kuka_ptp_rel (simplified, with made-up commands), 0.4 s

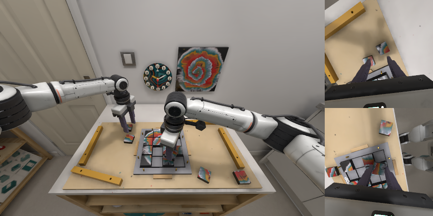R joints 75 20 -78 102 77 -100 13, 412 -40 924, -1 0 -100, -91 41 0, 45. L joints 94 25 -106 66 100 -79 -68, 576 183 915, -1 0 -100, 95 -31 -1, 62. Torso joints 388. Base. Head 0 38. Camera 156 0 1369, 79 0 -61, 0 -100 0

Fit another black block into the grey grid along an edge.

R: PTP_REL {A1 0.67, A2 -9.37, A3 -2.93, A4 -5.54, A5 -0.92, A6 1.30, A7 -16.45}
R: GRIP(36.9)
L: PTP_REL {A1 -2.26, A2 -2.30, A3 0.71, A4 -10.82, A5 0.17, A6 -0.25, A7 7.85}
